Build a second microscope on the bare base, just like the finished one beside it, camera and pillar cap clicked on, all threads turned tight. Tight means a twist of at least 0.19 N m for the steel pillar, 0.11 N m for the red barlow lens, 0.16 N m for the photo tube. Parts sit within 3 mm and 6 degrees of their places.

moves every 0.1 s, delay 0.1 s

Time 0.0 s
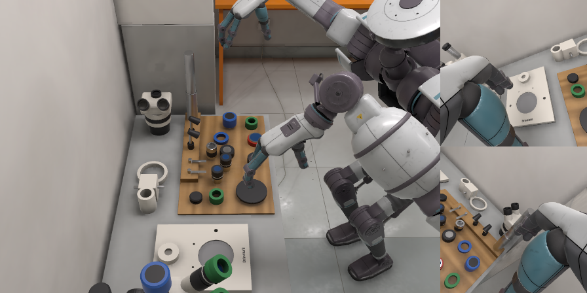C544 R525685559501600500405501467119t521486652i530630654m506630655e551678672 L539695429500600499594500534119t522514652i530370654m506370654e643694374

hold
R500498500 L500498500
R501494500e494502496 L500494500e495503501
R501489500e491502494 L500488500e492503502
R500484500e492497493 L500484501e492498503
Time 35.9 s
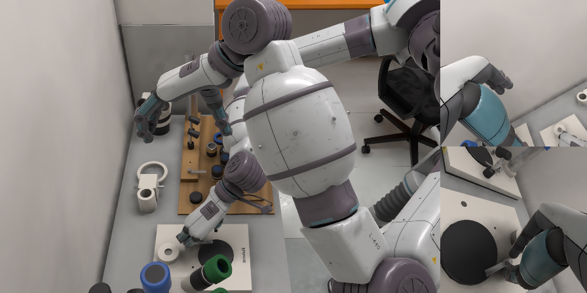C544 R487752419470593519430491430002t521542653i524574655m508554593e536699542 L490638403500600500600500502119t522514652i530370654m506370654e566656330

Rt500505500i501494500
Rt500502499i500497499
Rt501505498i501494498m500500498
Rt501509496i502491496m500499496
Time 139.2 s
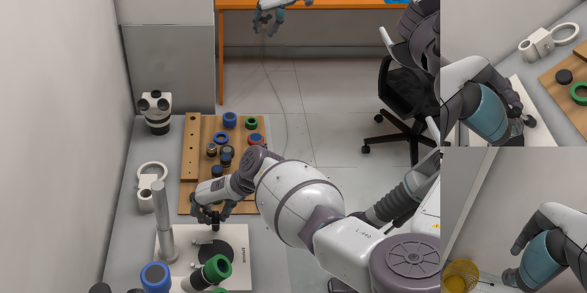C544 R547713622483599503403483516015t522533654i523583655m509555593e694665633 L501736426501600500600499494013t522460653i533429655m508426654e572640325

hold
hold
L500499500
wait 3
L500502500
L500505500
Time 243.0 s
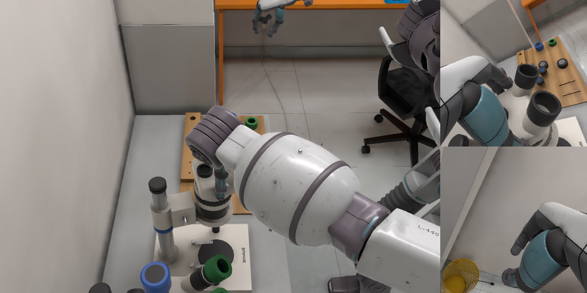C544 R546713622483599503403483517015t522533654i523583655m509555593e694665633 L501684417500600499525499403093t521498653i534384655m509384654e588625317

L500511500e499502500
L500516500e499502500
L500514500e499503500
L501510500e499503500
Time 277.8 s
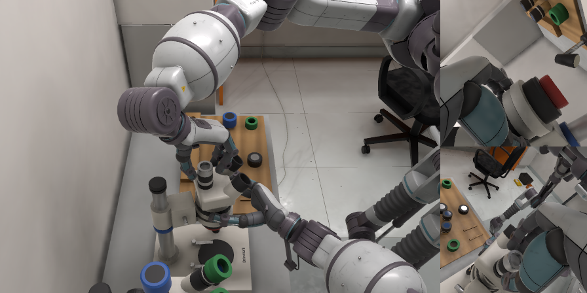C544 R496679417499600499578502563040t521528653i534588654m509588655e536612488 L503708417401489503497500400082t521492653i534391655m509390654e612658305

R500500501502449501500
R500500501502449501500e502489506
R500500501502448501500e493500517
R500499500502448501500e489505526
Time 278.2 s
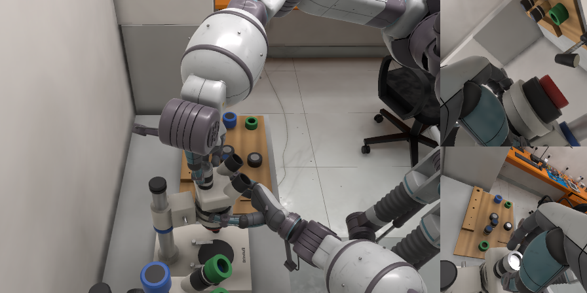C544 R496679417500600499516501599040t521528653i534588654m509588655e538607489 L503708417401489503497500400082t521492653i534391655m509390654e612658305

R500498500501449501500e488507532 Le501502500
R500499500501449501500
R500499500501449502500e490502541 Le500499500
R501500500501448501500
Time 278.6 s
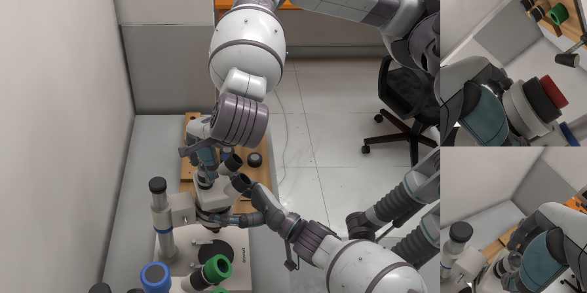C544 R496679417499600500446499584040t521528653i534588654m509588655e534608503 L503708417401489503497500400082t521492653i534391655m509390654e612659305

R500501500500448501500e496492547
R499498500500449501500
R501499501500449500500e495506555 Le500500500
R501499501500452500500
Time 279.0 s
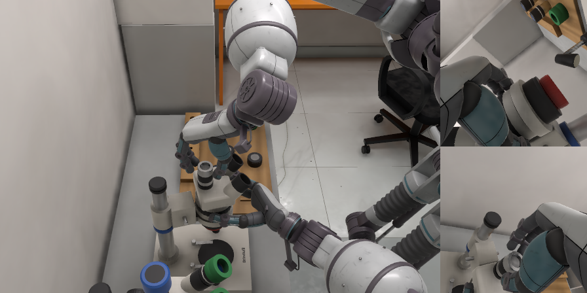C544 R496679417499600501404499527040t521528653i534588654m509588655e532606522 L503708417401489503497500400082t521492653i534391655m509390654e612659305

R499500501499462500500
R500500500499474500500
R501500499499487500500
R501500499499495500500
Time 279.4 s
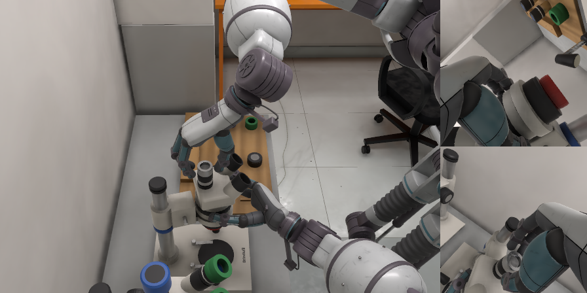C544 R496679417498600501401498487040t521528653i534588654m509588655e531610535 L503708418401489503497500400082t521492653i534391655m509390654e612659305

hold
hold
Rt500502500i500498500m500497500
Rt500504500i500496500m500495500
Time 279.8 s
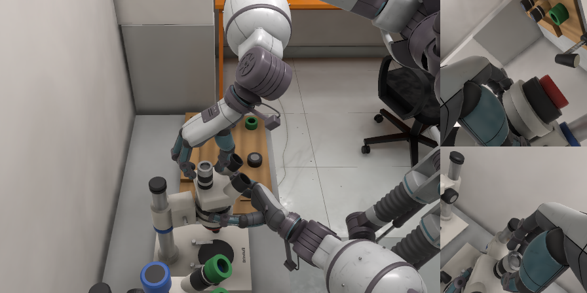C544 R496679417499600500401499486040t521528653i534588654m509588655e531610536 L503708418401489503497500400082t521492653i534391655m509390654e612659305

Rt500504500i500496500m500495500
Rt500504500i500496500m500495500
Rt500504500i500496500m500495500
Rt500504500i500496500m500495500
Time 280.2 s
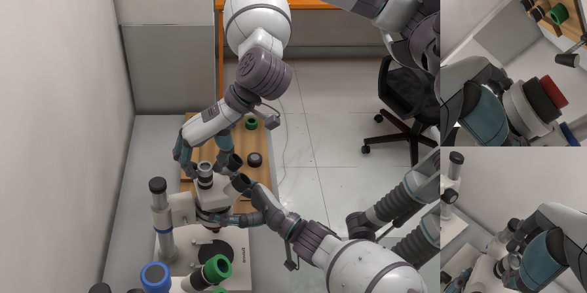C544 R496679417499600500401499486030t521532653i534583654m509582655e531610536 L503708418401489503497500400082t521492653i534391655m509390654e612659305

Rt500499500i500496500m500499500
Ri500495500m500500499
Rt500502500i499500500m500498499
Rt501510498i499498499m500495498
Rt501514497i499496498m500493498
hold
R499500500500504500500
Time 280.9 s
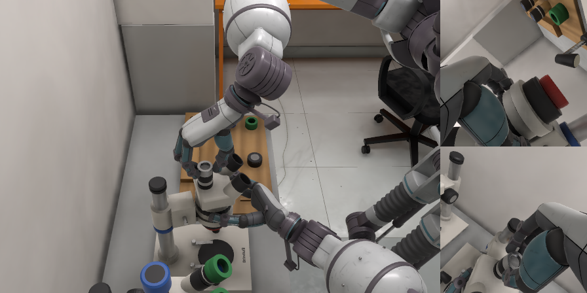C544 R496679417499600500401499486026t522534653i533580654m509580654e531610536 L503708418401489503497500400082t521492653i534391655m509390654e612659305

R499500500500514500500
R500501500500525500500
R500501499500538500500t501512497m499493498
R500501499499547500500t501514497i499495499
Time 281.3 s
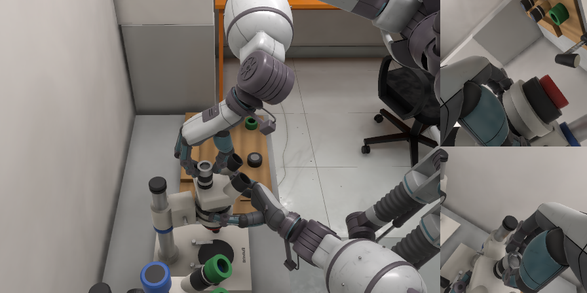C544 R496679417499600499401499511026t522534653i534580654m509580654e531609526 L503708418401489503497500400082t521492653i534391655m509390654e612659305

R500501499500551500500t501515496i499494498m500492497
R500500499500551500500t501516496i499493498m500492497
R500500499500551500500
R500501500500551500500e505507454
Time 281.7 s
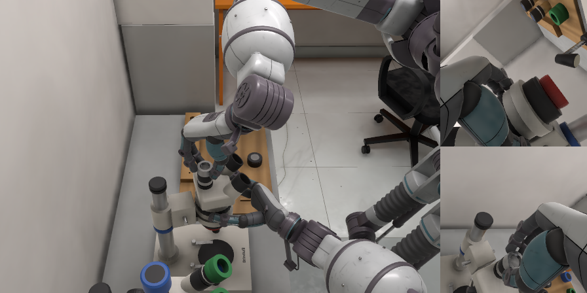C544 R496679417498600499432500574025t521534653i534579654m509580654e532611507 L503708418401489503497500400082t521492653i534391655m509390654e612659305

R500501500500551499500e512491455
R500501499500551499500e517482458
R500500499500551500500e516485463
R500500500500551500500e513491470
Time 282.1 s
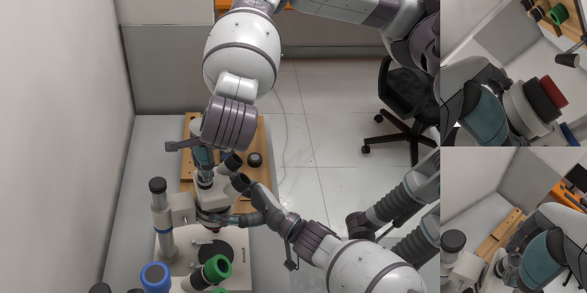C544 R496679417498600499499501600025t521534653i534579654m509580654e537607491 L503708417401489503497500400082t521492653i534391655m509390654e612659305

R499501500499551499500e507500479
R499500500498551499500
R500500500499550499500e489524508
R500500500499550499500e480536523
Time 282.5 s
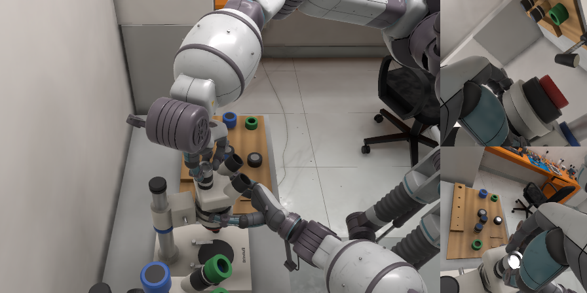C544 R496679417498600500566502575025t521534653i534579654m509580654e537610487 L503708417401489503497500400082t521492653i534391655m509390654e612659305

R500500500499551499500e476544535
R499500501498551500500
R499500501498551500500e484523550
R500500501498551500500
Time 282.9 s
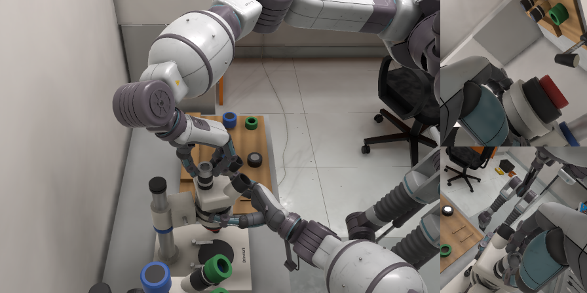C544 R496679417498600501599502512025t522534653i534580654m509580654e529623503 L503708417401490503497500400082t521493653i534391655m509390654e612659305

R500500501498551499500
R500500501497551499500
R500500500497551500500
R500500500497551500500
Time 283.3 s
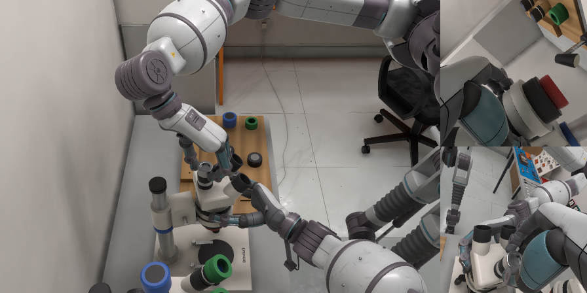C544 R496679417499600501582502443025t522534653i534580654m509580654e527621526 L503708417401489503497500400082t521493653i534391655m509390654e612659305

R500500500497551501500
R500500500497548501500
R500500500498538501500e517459526
R500500500498525500500
